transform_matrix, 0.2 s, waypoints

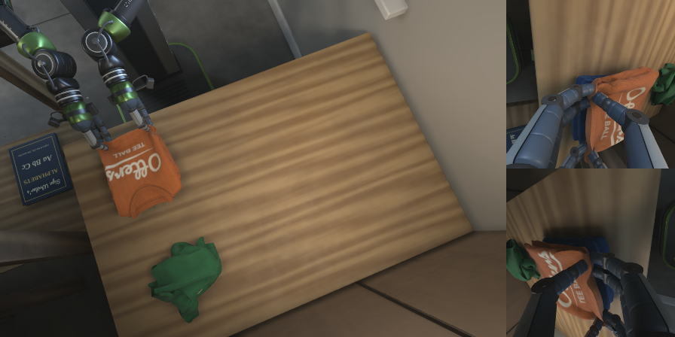R 407 -172 67, 50 0 -87, -86 13 -50, 0, tips 0 -11 145, 12 6 146, -12 6 146. L 408 -43 67, 50 0 -86, 86 -2 50, 0, tips 0 9 144, 12 -2 146, -12 -4 146. Base. Camera 823 110 973, -18 8 -98, 43 90 0
right matrix: -0.113 -0.859 0.500 0.407 -0.992 0.128 -0.004 -0.172 -0.061 -0.496 -0.866 0.067; gripper: 0.000; thumb: 0.000 -0.011 0.145; index: 0.012 0.006 0.146; middle: -0.012 0.006 0.146
left matrix: 0.017 0.864 0.504 0.408 1.000 -0.020 0.001 -0.043 0.011 0.504 -0.864 0.067; gripper: 0.000; thumb: 0.000 0.009 0.144; index: 0.012 -0.002 0.146; middle: -0.012 -0.004 0.146
base: 0.000 0.000 0.000

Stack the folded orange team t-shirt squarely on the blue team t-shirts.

right matrix: -0.113 -0.858 0.500 0.404 -0.992 0.128 -0.004 -0.171 -0.060 -0.497 -0.866 0.064; thumb: 0.000 0.011 0.133; index: 0.012 -0.011 0.137; middle: -0.012 -0.011 0.138
left matrix: 0.017 0.864 0.503 0.404 1.000 -0.020 0.001 -0.042 0.011 0.503 -0.864 0.064; thumb: 0.000 -0.012 0.132; index: 0.012 0.014 0.137; middle: -0.012 0.013 0.137
